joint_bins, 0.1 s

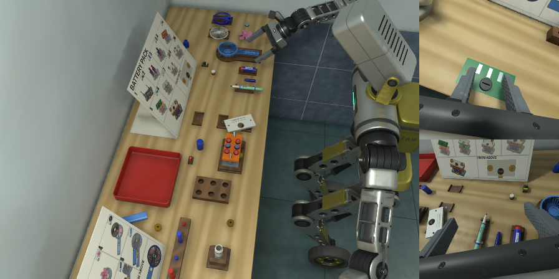R joints -49 87 54 129 -107 43 23, 458 -300 178, 76 30 -57, 37 -93 0, 110. L joints -4 62 37 63 -104 63 -36, 406 719 55, 72 13 -69, 17 -98 0, 44. Torso joints 335. Base. Camera 428 859 1224, 10 -55 -83, -99 -17 -1

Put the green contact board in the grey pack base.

121 128 134 128 127 127 128 255 128 128 128 128 128 127 128 103 129 128 128 128
